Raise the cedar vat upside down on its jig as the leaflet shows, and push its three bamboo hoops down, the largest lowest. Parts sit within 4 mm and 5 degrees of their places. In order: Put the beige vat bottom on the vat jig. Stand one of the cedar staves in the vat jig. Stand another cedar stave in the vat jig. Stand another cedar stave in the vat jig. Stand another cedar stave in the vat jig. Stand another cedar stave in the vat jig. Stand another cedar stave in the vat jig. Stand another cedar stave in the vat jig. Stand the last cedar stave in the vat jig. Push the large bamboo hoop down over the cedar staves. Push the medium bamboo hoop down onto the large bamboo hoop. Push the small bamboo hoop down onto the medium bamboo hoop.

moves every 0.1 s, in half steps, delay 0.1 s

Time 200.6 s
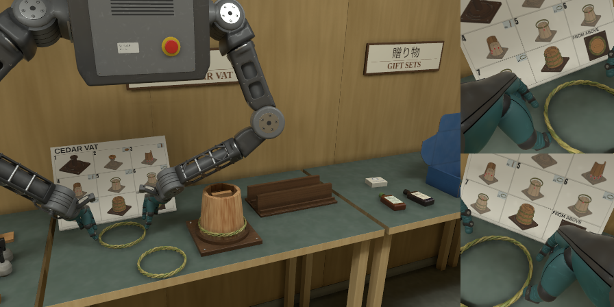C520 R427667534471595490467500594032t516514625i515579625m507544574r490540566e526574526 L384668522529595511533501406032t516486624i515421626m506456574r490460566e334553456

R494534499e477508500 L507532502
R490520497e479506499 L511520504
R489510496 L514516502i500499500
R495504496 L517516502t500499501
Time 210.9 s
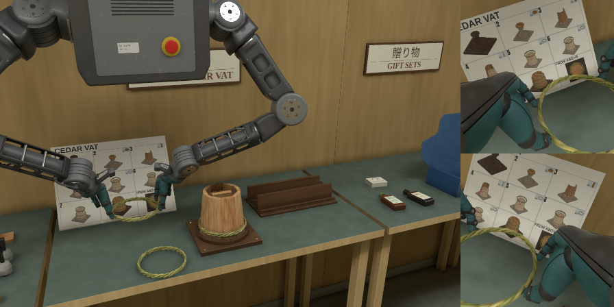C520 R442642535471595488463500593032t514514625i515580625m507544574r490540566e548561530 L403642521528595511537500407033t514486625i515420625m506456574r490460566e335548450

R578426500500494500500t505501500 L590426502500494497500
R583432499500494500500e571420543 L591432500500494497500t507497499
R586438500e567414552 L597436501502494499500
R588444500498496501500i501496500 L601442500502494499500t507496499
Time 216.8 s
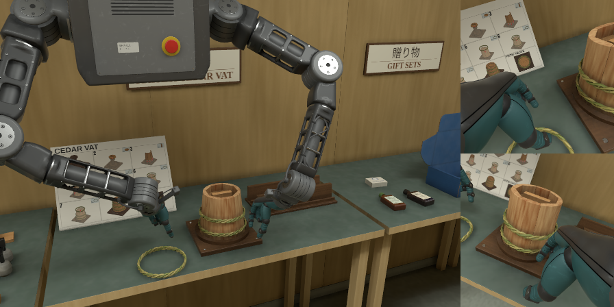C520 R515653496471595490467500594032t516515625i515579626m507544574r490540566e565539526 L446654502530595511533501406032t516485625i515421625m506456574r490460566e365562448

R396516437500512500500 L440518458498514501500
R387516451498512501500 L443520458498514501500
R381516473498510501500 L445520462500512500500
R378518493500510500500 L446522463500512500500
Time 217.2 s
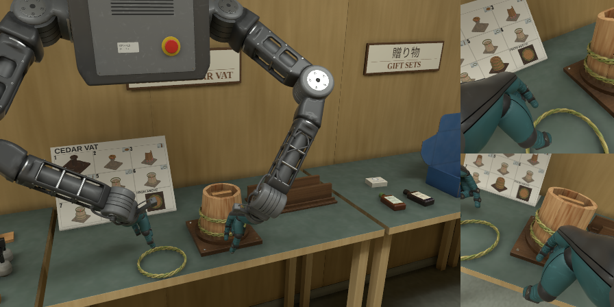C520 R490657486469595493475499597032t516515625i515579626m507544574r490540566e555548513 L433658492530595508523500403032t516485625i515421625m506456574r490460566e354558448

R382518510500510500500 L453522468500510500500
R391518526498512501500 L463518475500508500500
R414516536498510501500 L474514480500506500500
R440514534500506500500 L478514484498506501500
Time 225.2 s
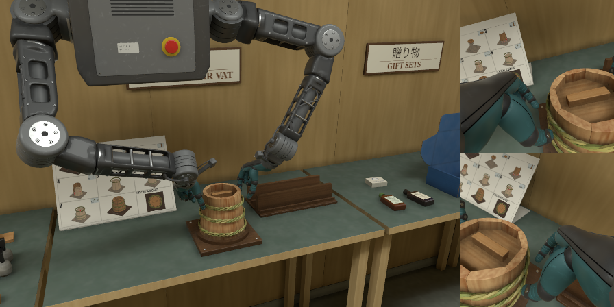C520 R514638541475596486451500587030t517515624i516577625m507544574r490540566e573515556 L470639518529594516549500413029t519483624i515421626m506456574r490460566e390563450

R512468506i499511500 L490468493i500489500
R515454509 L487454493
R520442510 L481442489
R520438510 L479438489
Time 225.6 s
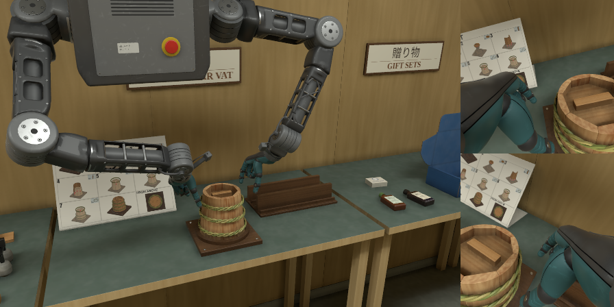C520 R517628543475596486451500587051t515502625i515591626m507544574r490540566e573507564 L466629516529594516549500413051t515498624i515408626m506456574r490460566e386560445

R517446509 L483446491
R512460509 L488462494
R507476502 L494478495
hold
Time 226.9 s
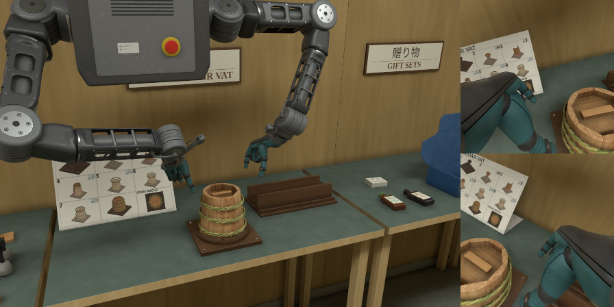C520 R520620544475596486451500587051t515502625i515591626m507544574r490540566e570500571 L463621515529594516549500413051t515498624i515408626m506456574r490460566e383557441

done
